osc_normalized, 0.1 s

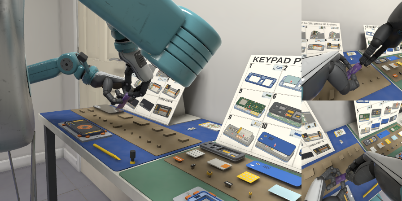R 427 1 147, 5 66 -75, 51 -66 -55, 0, tips 16 40 123, 24 54 126, 6 54 124. L 432 32 98, 7 -70 -71, -100 -1 -10, 7, tips 18 -31 106, 18 -62 108, 6 -45 63. Base. Camera 33 -585 252, 62 77 -19, 78 -62 4

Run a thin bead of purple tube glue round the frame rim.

[0.000, 0.000, 0.000, -0.019, -0.063, 0.071, 1.00, 0.000, 0.000, 0.000, 0.000, 0.000, 0.000, 0.000, 0.000, 0.000, 0.000, 0.000, 0.000, 0.000, 0.000, 0.000, 1.00, 0.000, 0.000, 0.000, 0.000, 0.000, 0.000, 0.000, 0.000, 0.000, 0.000, 0.000, 0.000]
